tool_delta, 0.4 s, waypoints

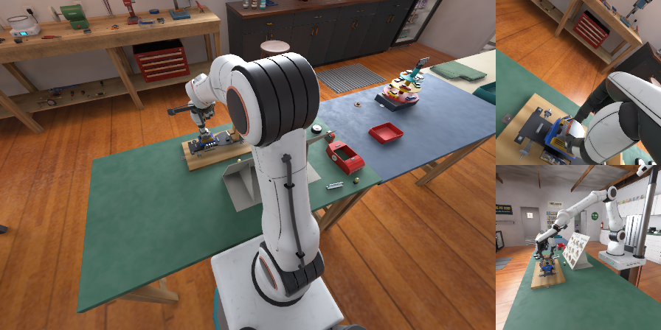R -209 587 663, 2 100 0, -38 1 92, 13, tips 22 41 176, 22 88 178, 9 64 89, -15 60 80, -31 60 72. Base. Camera 733, 0 79 61, 100 0 0

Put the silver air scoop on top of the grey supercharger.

R500500508500500500487t502517496i502483495m500500500r500500500l501500500 B500500500
